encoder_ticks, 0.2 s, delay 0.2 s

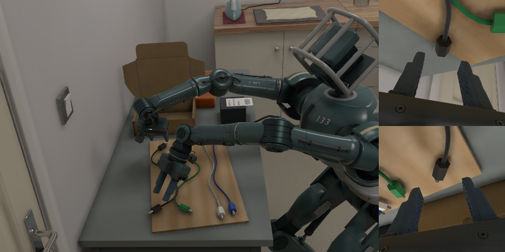R joints 107 15 -131 36 -72 104 -49, 587 -328 874, -26 -43 -87, 87 -50 -1, 52. L joints 113 -7 -127 57 -85 66 -96, 648 9 868, 53 21 -82, -36 93 1, 44. Torso joints 229. Base. Camera 793 1119 1730, -19 -85 -49, -96 26 -7
3261,2214,553,2461,1226,3230,1494,52,3331,1973,605,2698,1085,2796,953,44,229,0,0,2048

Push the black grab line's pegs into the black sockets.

3249,2205,549,2438,1228,3236,1524,52,3320,1973,615,2701,1054,2802,974,44,229,0,0,2048
